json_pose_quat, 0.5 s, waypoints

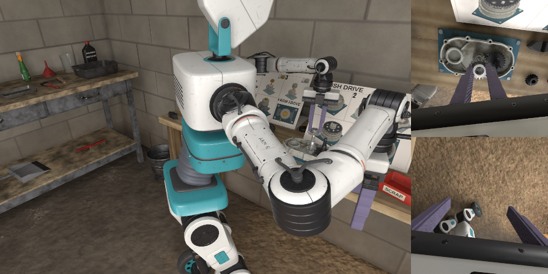R 291 -420 992, 0 0 -100, -63 -78 0, 128. L 492 39 956, 1 0 -100, 76 -65 0, 27. Base. Camera -177 -826 1460, 20 86 -47, 97 -24 -3
{"right": {"position": [0.291, -0.420, 0.992], "rotation": [0.000, -0.944, 0.331, 0.001], "gripper": 0.128}, "left": {"position": [0.492, 0.039, 0.956], "rotation": [0.000, 0.908, 0.420, 0.003], "gripper": 0.027}, "base": [0.000, 0.000, 0.000]}

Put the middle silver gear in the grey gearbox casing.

{"left": {"position": [0.491, 0.041, 0.924], "rotation": [0.001, 0.906, 0.424, 0.002], "gripper": 0.000}}
